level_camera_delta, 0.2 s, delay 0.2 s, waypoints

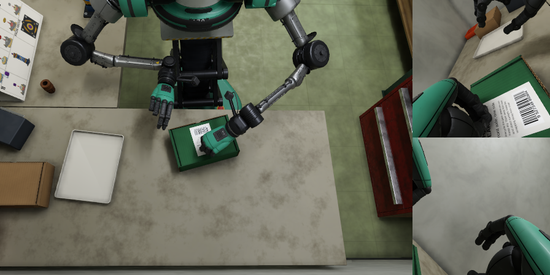R -123 956 388, -25 47 -84, 14 -84 -52, 40, tips 15 19 124, 23 75 125, 6 75 126, -10 41 66, -21 39 60. L 34 1029 331, -18 98 -9, 88 20 43, 0, tips 15 -43 120, 22 -48 124, 6 -45 122, -10 -40 61, -21 -40 55. Base. Camera 1111, 3 94 34, 100 -3 0

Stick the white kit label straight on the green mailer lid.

R501500499501500499501t500500500i500500500m500500500r500500500l500500500 L506481504500501499501t504479490i497514493m499510494r500499497l500499497 B500500500
